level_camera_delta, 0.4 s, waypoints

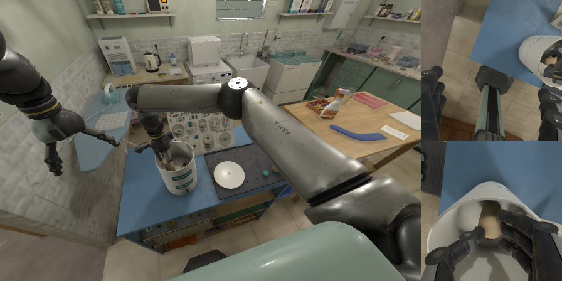R -204 524 390, 1 100 1, -62 0 78, 21, tips 0 -18 144, 23 17 146, 0 20 146, -23 16 146. L -367 329 263, -1 100 0, 81 1 59, 126, tips 0 76 145, 23 -74 147, 0 -74 147, -23 -74 147. Base. Head -16 46. Camera 1620, 0 72 69, 100 0 0

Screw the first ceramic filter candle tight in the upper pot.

R500505500500520500485t500503499i500500500m500498500r500500500 L500500501 B500500500
